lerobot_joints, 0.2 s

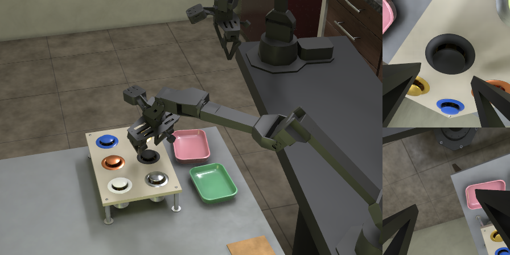R joints 51 9 78 -1 93 50, 316 -155 257, 0 -1 -100, -2 100 -1, 66. L joints 36 52 37 9 70 -19, 567 69 111, 20 -32 -93, 81 59 -3, 58. Camera 671 1409 1131, -13 -80 -58, -99 15 1
{"right_j1.pos": 51.2, "right_j2.pos": 9.4, "right_j3.pos": 77.9, "right_j4.pos": -0.6, "right_j5.pos": 93.2, "right_j6.pos": 49.8, "right_grip.pos": 100, "left_j1.pos": 35.7, "left_j2.pos": 52.4, "left_j3.pos": 36.8, "left_j4.pos": 8.8, "left_j5.pos": 70.4, "left_j6.pos": -19.4, "left_grip.pos": 88}

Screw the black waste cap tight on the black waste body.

{"right_j1.pos": 51.2, "right_j2.pos": 9.4, "right_j3.pos": 77.9, "right_j4.pos": -0.6, "right_j5.pos": 93.2, "right_j6.pos": 49.8, "right_grip.pos": 100, "left_j1.pos": 38.8, "left_j2.pos": 52.3, "left_j3.pos": 37.2, "left_j4.pos": -2.2, "left_j5.pos": 70.1, "left_j6.pos": 10.6, "left_grip.pos": 88}
